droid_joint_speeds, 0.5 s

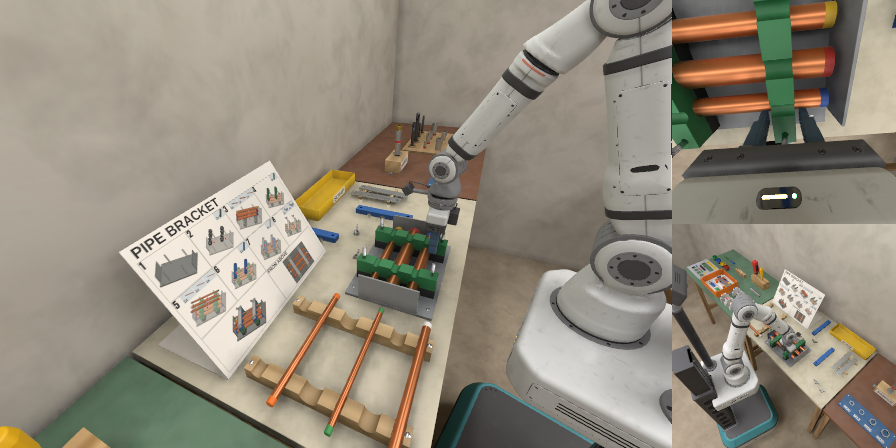R joints 1 15 135 0 31 -16, 419 -8 56, 0 0 -100, 25 -97 0, 42. Torso joints 491. Base. Camera 185 661 558, 55 -63 -54, -77 -64 -4

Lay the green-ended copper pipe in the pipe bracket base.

[-0.02, -0.27, -0.10, 0.00, 0.37, 0.00, 0.65, 0.000, 0.000, 0.000, 0.000]
